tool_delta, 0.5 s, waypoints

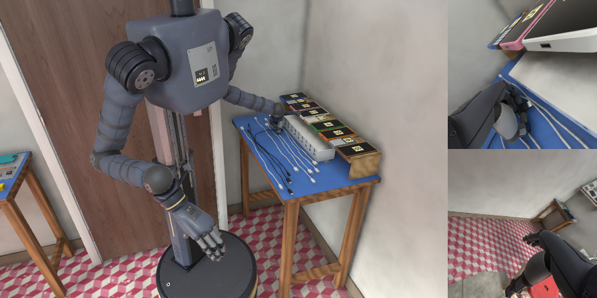R -89 651 547, 0 100 0, 88 0 -48, 96, tips 15 -12 123, 21 106 124, 4 106 125, -13 107 122, -28 104 102. L 261 834 1447, 1 100 7, -17 7 -98, 10, tips 17 -29 106, 18 -65 108, 6 -43 74, -10 -40 66, -21 -39 60. Base. Camera 830, -3 54 84, 100 5 0

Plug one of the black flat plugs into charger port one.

R501500500500500500500t500500500i500500500m500500500r500500500l500500500 L500500504500500500494t501496500i501505500m500500499r500500500l500500500 B500500500
